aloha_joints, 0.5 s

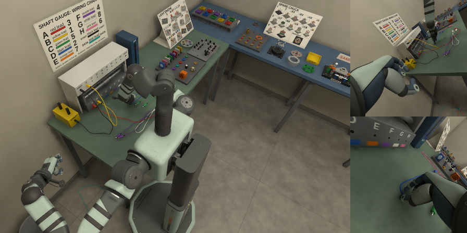R joints 109 0 5 95 37 6 75, 526 -314 872, 17 5 -98, 28 -96 0, 5, tips 13 26 104, 13 52 106, 5 37 62, -8 34 55. L joints 148 101 49 117 59 -32 -98, 391 303 1100, 5 -41 -91, -66 67 -33, 14, tips 14 -21 90, 14 -58 92, 5 -37 62, -8 -34 56. Torso joints 807. Base. Camera -226 475 2106, 27 -56 -79, -85 -53 8
[2.588, 1.767, 0.860, 2.040, 1.024, -0.558, -1.709, 0.17, 0.014, -0.021, 0.090, 0.014, -0.058, 0.092, 0.005, -0.037, 0.062, -0.008, -0.034, 0.056, 1.905, 0.008, 0.079, 1.654, 0.652, 0.096, 1.304, 0.07, 0.013, 0.026, 0.104, 0.013, 0.052, 0.106, 0.005, 0.037, 0.062, -0.008, 0.034, 0.055, 0.807, 0.000, 0.000, 0.000]

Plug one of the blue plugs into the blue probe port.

[2.588, 1.764, 0.858, 2.037, 1.022, -0.560, -1.708, 0.16, 0.014, -0.021, 0.090, 0.014, -0.058, 0.091, 0.005, -0.037, 0.063, -0.008, -0.033, 0.056, 1.900, 0.008, 0.080, 1.651, 0.649, 0.094, 1.303, 0.00, 0.013, 0.035, 0.105, 0.015, 0.042, 0.105, 0.005, 0.037, 0.062, -0.008, 0.034, 0.055, 0.807, 0.000, 0.000, 0.000]
